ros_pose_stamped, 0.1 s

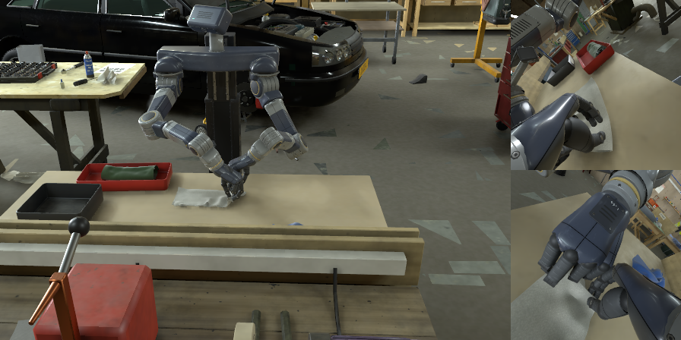R 562 103 857, 0 -5 -100, 0 100 -5, 1, tips 17 39 124, 25 56 126, 9 55 126, -10 43 56, -22 42 51. L 469 116 865, 0 -10 -99, 0 99 -10, 15, tips 15 -32 125, 23 -61 126, 6 -62 125, -10 -40 66, -21 -39 60. Base. Camera 2213 287 1744, -90 -5 -43, -5 100 -1
right_pose: {position: {x: 0.5622, y: 0.1034, z: 0.8569}, orientation: {x: -0.002, y: -1.000, z: 0.025, w: 0.001}}
right_gripper: {position: 0.0012}
right_thumb: {thumb_x: 0.0174, thumb_y: 0.0390, thumb_z: 0.1238}
right_index: {index_x: 0.0250, index_y: 0.0555, index_z: 0.1255}
right_middle: {middle_x: 0.0087, middle_y: 0.0549, middle_z: 0.1255}
right_ring: {ring_x: -0.0098, ring_y: 0.0427, ring_z: 0.0560}
right_little: {little_x: -0.0219, little_y: 0.0418, little_z: 0.0507}
left_pose: {position: {x: 0.4689, y: 0.1160, z: 0.8646}, orientation: {x: 0.000, y: 0.999, z: -0.051, w: 0.001}}
left_gripper: {position: 0.0152}
left_thumb: {thumb_x: 0.0154, thumb_y: -0.0315, thumb_z: 0.1247}
left_index: {index_x: 0.0233, index_y: -0.0615, index_z: 0.1258}
left_middle: {middle_x: 0.0065, middle_y: -0.0619, middle_z: 0.1252}
left_ring: {ring_x: -0.0096, ring_y: -0.0400, ring_z: 0.0663}
left_little: {little_x: -0.0213, little_y: -0.0391, little_z: 0.0597}
base: {forward: 0.0000, left: 0.0000, turn_left: 0.000}

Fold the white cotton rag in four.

right_pose: {position: {x: 0.5609, y: 0.1034, z: 0.8601}, orientation: {x: -0.002, y: -1.000, z: 0.022, w: 0.011}}
right_gripper: {position: 0.0000}
right_thumb: {thumb_x: 0.0176, thumb_y: 0.0619, thumb_z: 0.1142}
right_index: {index_x: 0.0212, index_y: 0.0420, index_z: 0.1197}
right_middle: {middle_x: 0.0051, middle_y: 0.0429, middle_z: 0.1191}
right_ring: {ring_x: -0.0099, ring_y: 0.0429, ring_z: 0.0560}
right_little: {little_x: -0.0215, little_y: 0.0416, little_z: 0.0510}
left_pose: {position: {x: 0.4706, y: 0.1179, z: 0.8640}, orientation: {x: 0.000, y: 0.997, z: -0.076, w: 0.001}}
left_gripper: {position: 0.0368}
left_thumb: {thumb_x: 0.0154, thumb_y: -0.0195, thumb_z: 0.1247}
left_index: {index_x: 0.0233, index_y: -0.0745, index_z: 0.1258}
left_middle: {middle_x: 0.0065, middle_y: -0.0749, middle_z: 0.1252}
left_ring: {ring_x: -0.0096, ring_y: -0.0400, ring_z: 0.0664}
left_little: {little_x: -0.0209, little_y: -0.0391, little_z: 0.0594}
